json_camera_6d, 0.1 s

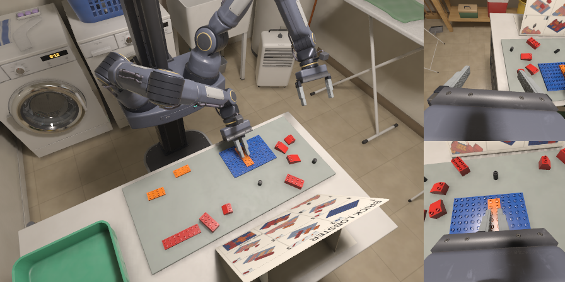R 127 48 1023, 35 92 18, -89 39 -25, 14. L 413 -165 1029, 27 96 9, -94 28 -18, 110. Base. Camera 1748, -2 -59 -81
{"right": {"position": [0.127, 0.048, 1.023], "rotation": [0.302, 0.066, -0.951, -0.887, 0.386, -0.255], "gripper": 0.014}, "left": {"position": [0.413, -0.165, 1.029], "rotation": [0.195, 0.040, -0.980, -0.944, 0.278, -0.176], "gripper": 0.110}, "base": [0.000, 0.000, 0.000]}

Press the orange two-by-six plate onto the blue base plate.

{"right": {"position": [0.126, 0.048, 1.023], "rotation": [0.305, 0.073, -0.950, -0.886, 0.388, -0.254], "gripper": 0.014}, "left": {"position": [0.412, -0.167, 1.029], "rotation": [0.193, 0.040, -0.980, -0.944, 0.279, -0.175], "gripper": 0.110}, "base": [0.000, 0.000, 0.000]}
